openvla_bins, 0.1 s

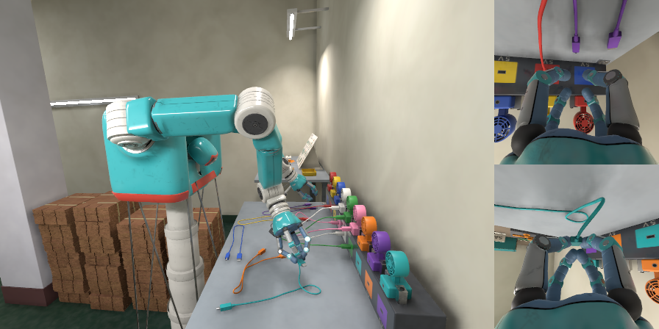R 147 253 689, 34 81 -48, 84 -49 -22, 11, tips 0 -18 122, 15 0 121, 0 6 117, -5 0 116. L 311 147 1210, 74 66 17, -51 38 77, 29, tips 0 22 123, 21 0 123, 0 -21 123, -21 0 123. Base. Camera 465, -5 -98 -19

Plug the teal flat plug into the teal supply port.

137 128 133 127 105 123 0 128 128 128 128 128 128 128 128 128 128 128 128 128 128 128 128 128 128 59 128 128 128 128 128 128 128 128 128 128 128 128 128 128 128
